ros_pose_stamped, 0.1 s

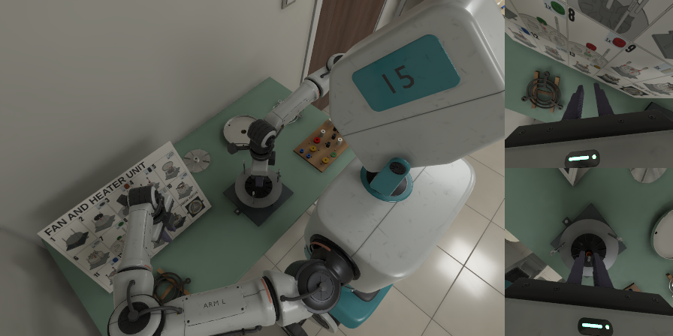R 388 26 928, 0 0 -100, 64 -77 0, 20. L 459 363 910, 0 0 -100, 56 -83 0, 26. Camera 59 388 1809, 37 -37 -85, -71 -71 0
right_pose: {position: {x: 0.3878, y: 0.0257, z: 0.9283}, orientation: {x: 0.940, y: 0.342, z: 0.001, w: 0.001}}
right_gripper: {position: 0.0200}
left_pose: {position: {x: 0.4591, y: 0.3631, z: 0.9098}, orientation: {x: -0.956, y: -0.294, z: 0.001, w: 0.001}}
left_gripper: {position: 0.0260}

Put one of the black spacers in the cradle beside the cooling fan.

right_pose: {position: {x: 0.3877, y: 0.0243, z: 0.9603}, orientation: {x: 0.940, y: 0.342, z: 0.001, w: 0.001}}
right_gripper: {position: 0.0250}
left_pose: {position: {x: 0.4593, y: 0.3632, z: 0.9098}, orientation: {x: -0.956, y: -0.294, z: 0.001, w: 0.001}}
